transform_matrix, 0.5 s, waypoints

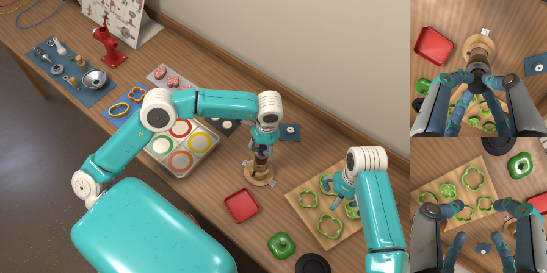R 452 -308 244, 0 0 -100, 0 100 0, 58, tips 0 -35 123, 36 0 123, 0 36 123, -36 0 123. L 472 -41 200, 0 0 -100, 48 88 0, 20, tips 0 15 123, 17 0 123, 0 -18 123, -16 0 123. Base. Camera -12 -283 1166, 36 37 -86, 64 -77 -6
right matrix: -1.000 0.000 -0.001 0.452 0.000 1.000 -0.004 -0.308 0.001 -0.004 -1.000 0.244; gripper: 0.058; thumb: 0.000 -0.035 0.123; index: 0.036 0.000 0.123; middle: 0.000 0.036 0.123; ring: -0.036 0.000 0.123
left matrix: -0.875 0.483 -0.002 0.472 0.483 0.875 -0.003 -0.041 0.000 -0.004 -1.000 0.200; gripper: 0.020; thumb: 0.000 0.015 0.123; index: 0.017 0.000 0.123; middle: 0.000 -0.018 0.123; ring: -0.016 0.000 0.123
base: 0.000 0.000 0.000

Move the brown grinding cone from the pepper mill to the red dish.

left matrix: -0.994 -0.109 -0.003 0.472 -0.109 0.994 -0.003 -0.041 0.003 -0.002 -1.000 0.205; gripper: 0.005; thumb: 0.000 0.004 0.118; index: 0.003 0.000 0.116; middle: 0.000 -0.003 0.116; ring: -0.001 0.000 0.116
